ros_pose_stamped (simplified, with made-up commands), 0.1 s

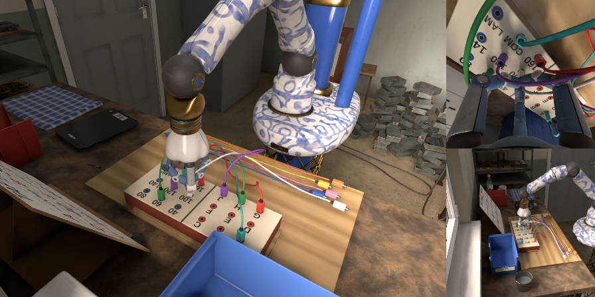R 593 -40 83, 0 0 -100, -26 97 0, 1, tips 0 -7 131, 9 3 133, -9 3 132. Base. Camera 968 263 521, -71 -41 -58, -52 85 3
pose: {position: {x: 0.5929, y: -0.0400, z: 0.0829}, orientation: {x: -0.130, y: 0.991, z: 0.000, w: 0.001}}
gripper: {position: 0.0013}
thumb: {thumb_x: 0.0000, thumb_y: -0.0068, thumb_z: 0.1309}
index: {index_x: 0.0090, index_y: 0.0032, index_z: 0.1328}
middle: {middle_x: -0.0089, middle_y: 0.0034, middle_z: 0.1324}
base: {forward: 0.0000, left: 0.0000, turn_left: 0.000}

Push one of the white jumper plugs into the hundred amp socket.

pose: {position: {x: 0.5927, y: -0.0413, z: 0.0836}, orientation: {x: -0.130, y: 0.991, z: -0.001, w: -0.002}}
gripper: {position: 0.0000}
thumb: {thumb_x: 0.0000, thumb_y: -0.0097, thumb_z: 0.1309}
index: {index_x: 0.0066, index_y: 0.0038, index_z: 0.1298}
middle: {middle_x: -0.0069, middle_y: 0.0039, middle_z: 0.1299}
base: {forward: 0.0001, left: 0.0001, turn_left: 0.000}
